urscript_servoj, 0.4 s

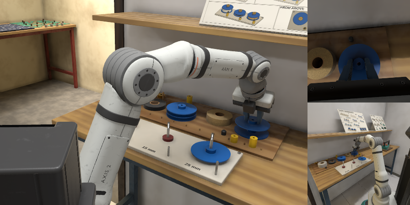R joints 61 17 83 13 52 -27, 400 -529 51, 38 -31 -87, -63 -77 0, 29. Torso joints 121. Base. Camera -397 -123 438, 92 -9 -38, -9 -100 3
servoj([1.0647, 0.2987, 1.4536, 0.2340, 0.9141, -0.4761])
rq_move(188)
set_torso([0.121])
set_base([0.000, 0.000, 0.0000])

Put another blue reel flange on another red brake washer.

servoj([1.0561, 0.1944, 1.5490, 0.2859, 0.9410, -0.5972])
rq_move(213)
